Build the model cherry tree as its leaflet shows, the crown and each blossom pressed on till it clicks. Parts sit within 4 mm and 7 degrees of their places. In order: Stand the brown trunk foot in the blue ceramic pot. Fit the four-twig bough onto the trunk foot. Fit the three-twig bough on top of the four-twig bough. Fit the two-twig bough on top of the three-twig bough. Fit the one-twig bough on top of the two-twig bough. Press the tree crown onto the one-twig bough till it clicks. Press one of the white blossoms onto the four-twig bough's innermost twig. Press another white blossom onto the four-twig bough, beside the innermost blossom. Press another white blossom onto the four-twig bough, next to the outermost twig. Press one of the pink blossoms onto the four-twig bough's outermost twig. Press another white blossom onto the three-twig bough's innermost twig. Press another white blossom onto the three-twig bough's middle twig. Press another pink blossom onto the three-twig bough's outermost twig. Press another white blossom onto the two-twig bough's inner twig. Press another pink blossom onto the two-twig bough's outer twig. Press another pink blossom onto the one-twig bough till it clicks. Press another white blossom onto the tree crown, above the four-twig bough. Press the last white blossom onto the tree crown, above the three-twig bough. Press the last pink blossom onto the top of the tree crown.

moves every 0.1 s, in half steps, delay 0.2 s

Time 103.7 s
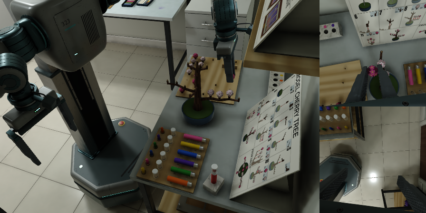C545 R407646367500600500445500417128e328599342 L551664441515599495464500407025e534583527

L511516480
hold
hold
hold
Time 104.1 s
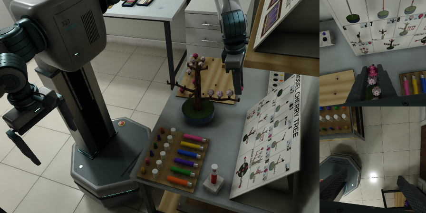C545 R407646367500600500445500417128e328599342 L555669434516599494464500407025e534586522

L501506504502500498500
L503512505503500497500
L503516505503500497500
L502518502503500497500
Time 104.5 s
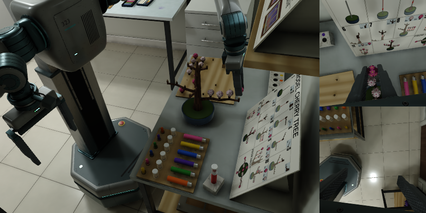C545 R407646367500600500445500417128e328599342 L556670434516599494464500407025e534586521

L500516502
L500516502
L501514504
L501512504
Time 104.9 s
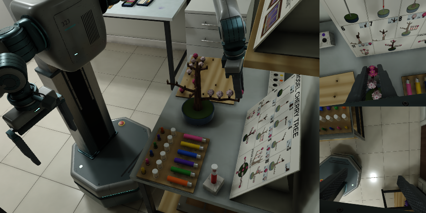C545 R407646367500600500445500417128e328599342 L556673433518598496464503407025e534588519

hold
L499502504
hold
hold
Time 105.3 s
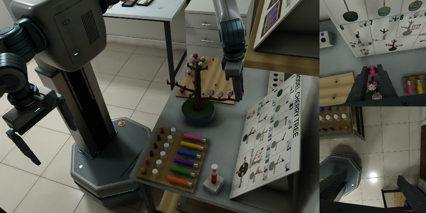C545 R407646367500600500445500417128e328599342 L556675434518598496464503407025e534589519

L500506502
L502512502502500502500e498508489
L502516500501500504500e498508483
L502516500501500504500e498508483
L502516502501500504500e499512487
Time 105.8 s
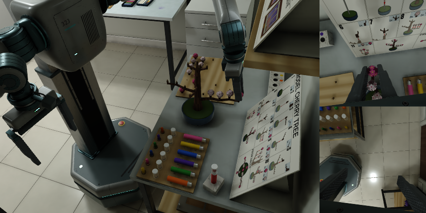C545 R407646367500600500445500417128e328599342 L556676434517598496464503407025e534590519

L502518502501500504500e499516485
L502522502503500505500e499522487
L502524502503500505500
hold
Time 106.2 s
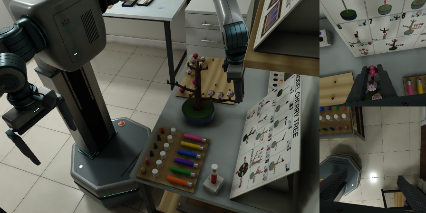C545 R407646367500600500445500417128e328599342 L557677433515599497464502407025e534590518

L497516505
L492500506500500498500
L490486508497500495500
L490474508497500493500
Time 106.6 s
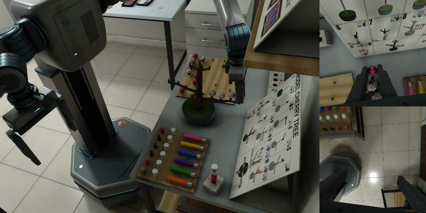C545 R407646367500600500445500417128e328599342 L557678433514599498464503407025e534591517

L494468507497500493500
L497474503
L500482502
hold
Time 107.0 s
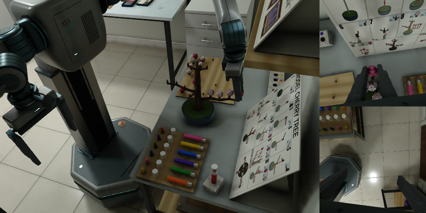C545 R407646367500600500445500417128e328599342 L556675434518598496464503407025e534589519

hold
hold
L504492501498500500513
hold
hold
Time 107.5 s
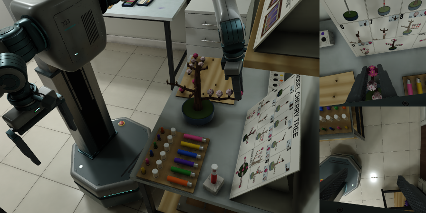C545 R407646367500600500445500417128e328599342 L556674434518598496464503407025e534588519

hold
L497492503
L495480505
L492468508
L488462516
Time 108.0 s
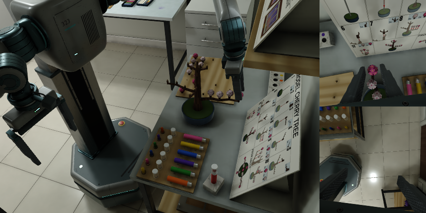C545 R407646367500600500445500417128e328599342 L556672434518598496464502407038e534587520

L482462535502500502500e502476529
L474468562e505472552
L465478591501498506500e509476580
L458490616502498509500
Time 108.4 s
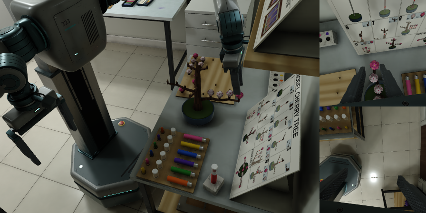C545 R407646367500600500445500417128e328599342 L553666438517598496464503407038e534583525

L448500632502496511500
L439512642503496513500
L435524645503496513500e500514627
L431538644505496513500e495520622
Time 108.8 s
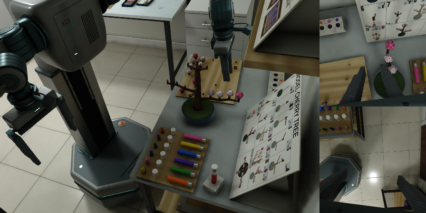C545 R407646367500600500445500417128e328599342 L547666455514599497465502406038e535581538

L427548641505496513500e491524615
L426558639503496513500
L426564637503498513500
L426572637502498511500
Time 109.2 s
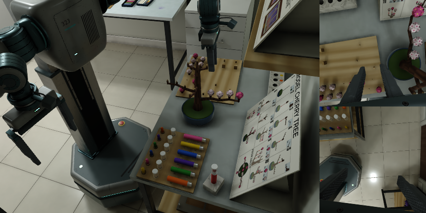C545 R407646367500600500445500417128e328599342 L534673481506600499468501405038e534585565

L429574634502498509500
L432574630503498507500e464548607
L437568617e462544596
L447560601e463536584
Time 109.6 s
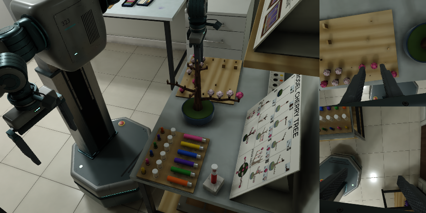C545 R407646367500600500445500417128e328599342 L523684501502600499469500405038e530592581

L458548579
L471534555
L482522533
hold
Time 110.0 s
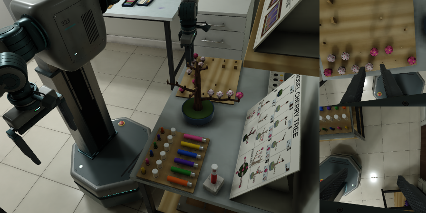C545 R407646367500600500445500417128e328599342 L514695518500600500469500405038e522600598

hold
hold
hold
L502512500
L502530500
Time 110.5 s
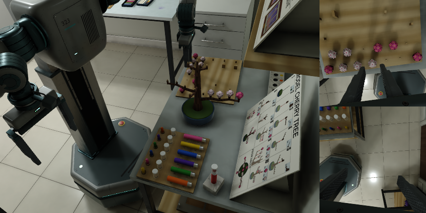C545 R407646367500600500445500417128e328599342 L513696520500600500469500405038e522601600

L502556500
L502570500
L502564502
L502548502
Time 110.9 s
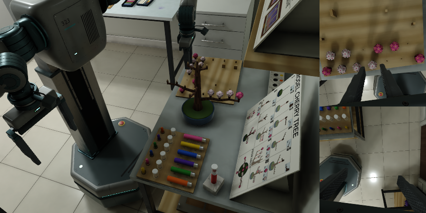C545 R407646367500600500445500417128e328599342 L513700520500600500469500405038e522602599

L500526502
L498512502500500500462
hold
hold
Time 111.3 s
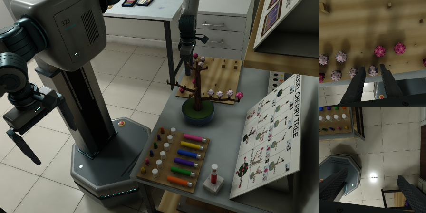C545 R407646367500600500445500417128e328599342 L514710520500600500469500405038e524606596

hold
L500496500
L500484500e502486498
L498468498
L495446485
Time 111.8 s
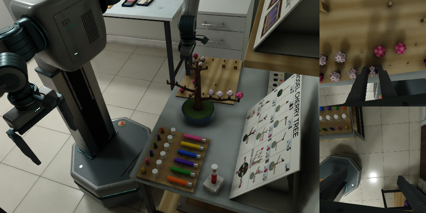C545 R407646367500600500445500417128e328599342 L514710520500600501469500405025e524607596

L491428467500498500500
L477410437500494500500
L464400412500490500500
L448398392500488500500e547438381
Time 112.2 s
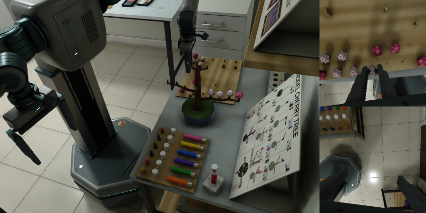C545 R407646367500600500445500417128e328599342 L513701517500600500469500405025e525601593

L438400382500488500500
L435404377500488500500
L436410373500488502500
L452414368500486502500e515436343
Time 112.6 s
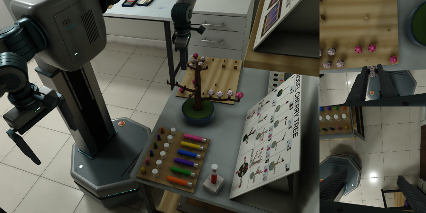C545 R407646367500600500445500417128e329599342 L505684498501600500476501403025e533591571

L467418363500486502500e503436349
L489424366498488502500
L507434377498488502500
L524446393
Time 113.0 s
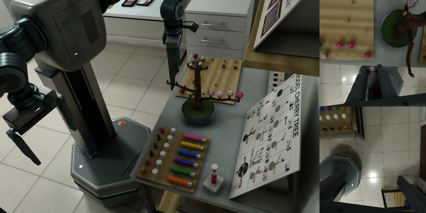C545 R407646367500600500445500417128e328599342 L498672479500600501483501401025e535583551

L535456409498492500500
L533470434
L527482455
L515492477
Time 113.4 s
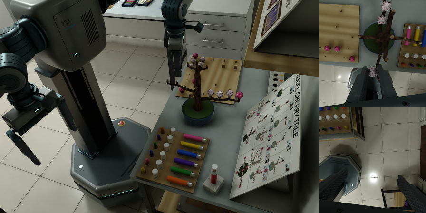C545 R407646367500600500445500417128e328599342 L502661458499600501489501401025e534576534

hold
hold
hold
hold
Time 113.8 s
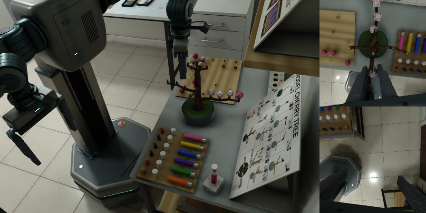C545 R407646367500600500445500417128e328599342 L505660453500600500490500401025e533576532

L501510504
L503522505502500498500
L505532505504500499500
L503534503
L503534503e501516486
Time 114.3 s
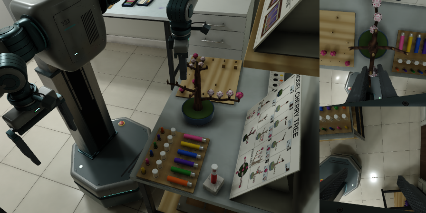C545 R407646367500600500445500417128e328599342 L505662453500600501490501401025e534578531

L501532504
L499526504
L499520504
L500516502
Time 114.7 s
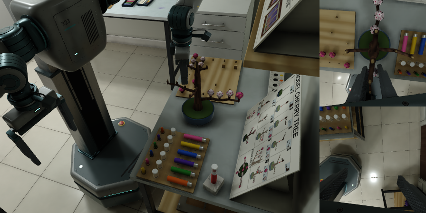C545 R407646367500600500445500417128e328599342 L506667453500600503490503401025e534580529

L500512502
L500508502
hold
hold
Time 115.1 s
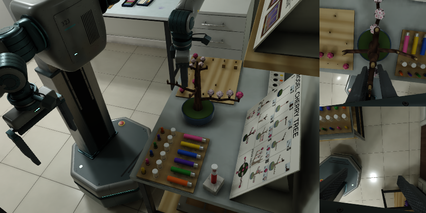C545 R407646367500600500445500417128e328599342 L506670453500600502490502401025e534582529

hold
hold
L499504504
L499510504498500498500
L497514503499500496500
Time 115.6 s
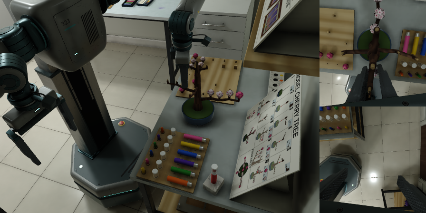C545 R407646367500600500445500417128e328599342 L506671453500600502490502401025e534582529

L500516502
L500520502499500496500
L499522504499500496500
hold
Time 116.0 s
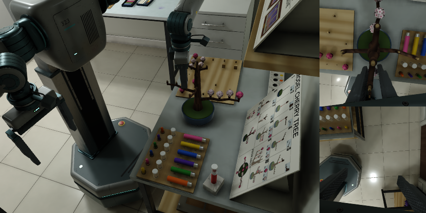C545 R406646367500600500445500417128e328599342 L505672453502600502490502401025e534582528

hold
L502510502501500504500
L503502503503500507500
L503494503503500507500
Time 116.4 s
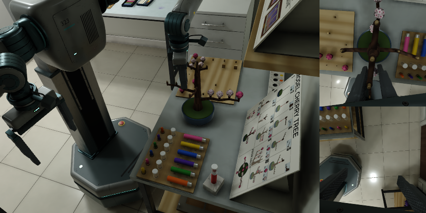C545 R407646367500600500445500417128e329599342 L505672453505600501490502401025e534582528

L503488503501500504500
L502488502
hold
hold
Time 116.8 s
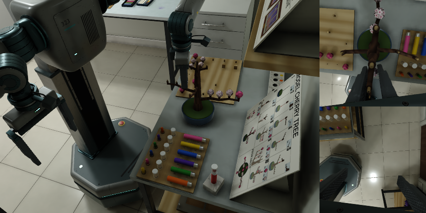C545 R407646367500600500445500417128e329599342 L506671453500600503490503401025e534582529

hold
L499494504500500500513
hold
L499496504
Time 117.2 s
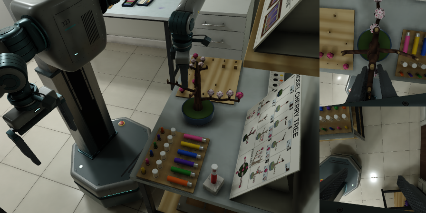C545 R407646367500600500445500417128e328599342 L506671453500600503490503401025e534582529

hold
L500492502
L500480502
L497466505
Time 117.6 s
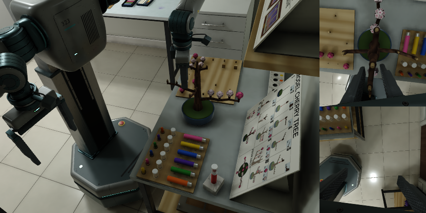C545 R407646367500600500445500417128e328599342 L506671453500600503490503401038e534582529

L491460512
L481460531498502500500e496470526
L469464555498506500500
L469478583498508500500
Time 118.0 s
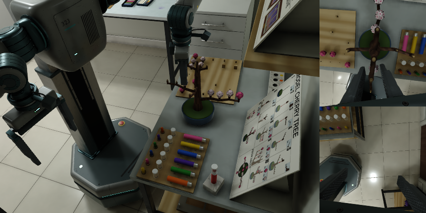C545 R407646367500600500445500417128e328599342 L505665454500600503490503401038e534580530

L479494612500512502500
L499516633500514502500
L520536646500514502500
L534554649500514502500e493550660
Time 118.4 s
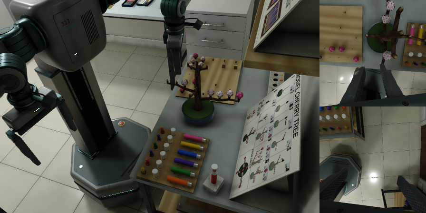C545 R407646367500600500445500417128e328599342 L501662468501600502484502401038e534576540

L544568649500514500500
L547576646500512500500
L548580644500510500500
L546582642500510500500
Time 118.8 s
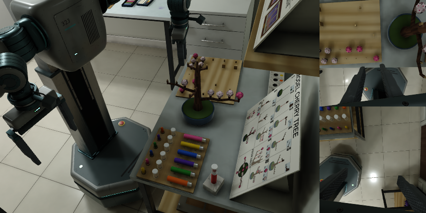C545 R407646367500600500445500417128e328599342 L507673495500600500475500403038e532587575

L541584638500508500500e435560643
L533580628500508498500
L524570612
L515554587
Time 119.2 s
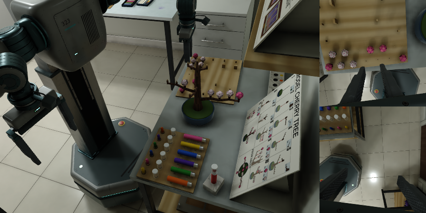C545 R407646367500600500445500417128e328599342 L515687519499600500470500404038e521598601

L509540561
L504524536
L500512516
hold
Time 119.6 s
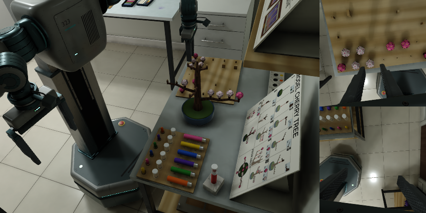C545 R407646367500600500445500417128e329599342 L516695530500600500469500405038e514602611

hold
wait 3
L500498500
L500498498
hold
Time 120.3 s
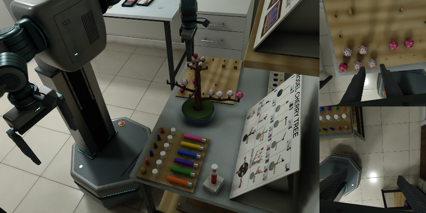C545 R407646367500600500445500417128e329599342 L517696531500600500469500405038e513603612

hold
hold
L498514502
L500530502
L500554502
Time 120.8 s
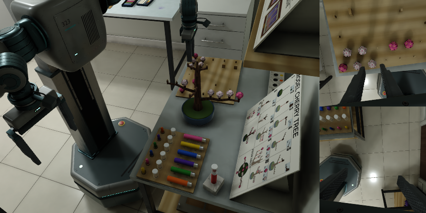C545 R407646367500600500445500417128e329599342 L517696531500600500469500405038e513603612

L502568502500502500500
L500566502
L500550502
L500526502
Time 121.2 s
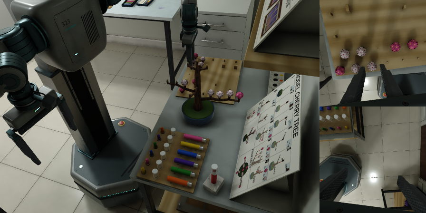C545 R407646367500600500445500417128e329599342 L517704531500600500469500405038e514605610

L500510502500500500462
hold
hold
hold
